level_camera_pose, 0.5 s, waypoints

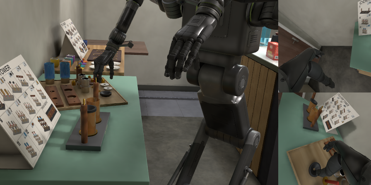R -150 418 1462, 0 100 -1, -60 0 -80, 76, tips 15 1 124, 24 92 125, 7 92 125, -10 40 66, -22 39 59. L 121 183 755, 0 100 0, 69 0 72, 96, tips 15 12 123, 21 -106 124, 4 -106 125, -13 -107 122, -28 -104 102. Base. Camera 528, 1 31 95, 100 -4 0
R462605615500600499440500420076t500500500i500500500m500500500r500500500l500500500 L530546439500600500569500572096t500500500i500500500m500500500r500500500l500500500 B500500500

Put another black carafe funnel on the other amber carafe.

R463616624500600500440500420076
